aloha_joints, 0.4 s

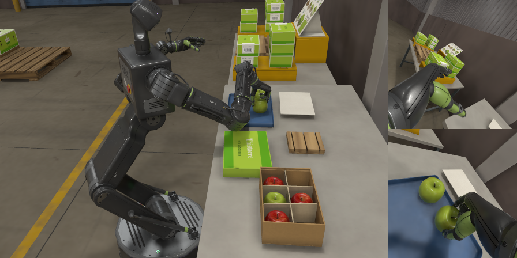R joints 57 21 -53 96 28 -91 51, 562 -75 903, -1 0 -100, 100 0 -1, 42, tips 15 7 124, 15 85 126, 6 43 71, -10 40 63, -21 39 57. L joints -17 43 40 131 49 -41 83, 449 400 1089, 79 -58 -22, -61 -77 -18, 96, tips 15 12 123, 21 -106 124, 4 -106 125, -13 -107 122, -28 -104 102. Torso joints 392. Base. Camera -310 -1457 1693, 30 81 -50, 93 -37 -5
[-0.304, 0.758, 0.692, 2.283, 0.854, -0.715, 1.444, 1.00, 0.015, 0.012, 0.123, 0.021, -0.106, 0.124, 0.004, -0.106, 0.125, -0.013, -0.107, 0.122, -0.028, -0.104, 0.102, 0.989, 0.358, -0.928, 1.670, 0.495, -1.596, 0.895, 0.43, 0.015, 0.007, 0.124, 0.015, 0.085, 0.126, 0.006, 0.043, 0.071, -0.010, 0.040, 0.063, -0.021, 0.039, 0.057, 0.392, 0.000, 0.000, 0.000]

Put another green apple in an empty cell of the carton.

[-0.305, 0.758, 0.694, 2.284, 0.855, -0.715, 1.444, 1.00, 0.015, 0.012, 0.123, 0.021, -0.106, 0.124, 0.004, -0.106, 0.125, -0.013, -0.107, 0.122, -0.028, -0.104, 0.102, 1.095, 0.337, -0.867, 1.691, 0.565, -1.730, 0.872, 0.28, 0.016, 0.026, 0.124, 0.016, 0.067, 0.124, 0.006, 0.044, 0.067, -0.010, 0.040, 0.059, -0.020, 0.041, 0.054, 0.392, 0.000, 0.000, 0.000]
